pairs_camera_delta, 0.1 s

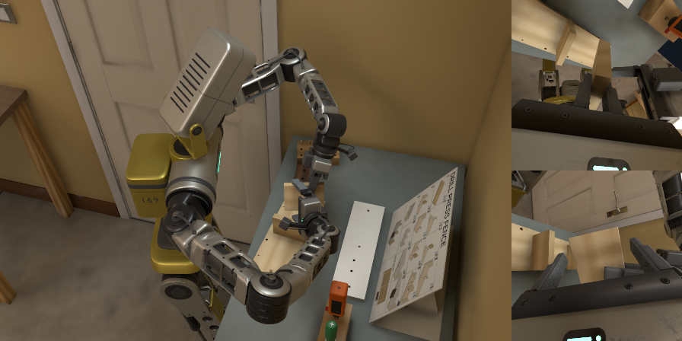R 113 84 1537, -30 -41 86, -4 -89 -44, 104. L 151 58 1549, -25 86 45, -4 45 -89, 18. Base. Camera 1445, -5 -69 -73

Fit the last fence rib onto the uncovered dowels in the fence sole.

R: position x=+9 y=+14 z=-29 rotation rx=-0.1 ry=+0.1 rz=-0.4 | L: position x=-4 y=-7 z=+13 grip=-18 | base forward=+0 left=+0 turn_left=+0.0
